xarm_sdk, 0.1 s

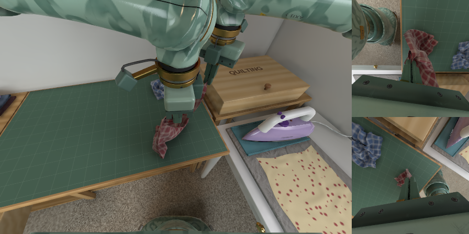R 528 -102 1030, 4 5 -100, -54 -84 -7, 2. L 379 -3 1027, 6 0 -100, 100 6 6, 2. Base. Head 0 52. Camera 178 0 1280, 62 0 -78, 0 -100 0
right.set_servo_cartesian([527.6, -102.5, 1029.9, -176.2, -0.4, -33.0])
right.set_gripper_position(16)
left.set_servo_cartesian([379.1, -2.8, 1027.1, 176.8, 0.4, 93.6])
left.set_gripper_position(16)
base.move(0.0, 0.0, 0.0)
head.move(0.1, 51.6)

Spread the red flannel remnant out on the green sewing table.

right.set_servo_cartesian([515.2, -105.6, 1053.3, -175.8, 0.0, -40.0])
right.set_gripper_position(25)
left.set_servo_cartesian([373.6, 15.1, 1049.7, 176.4, -0.1, 89.6])
left.set_gripper_position(3)
head.move(0.1, 51.7)
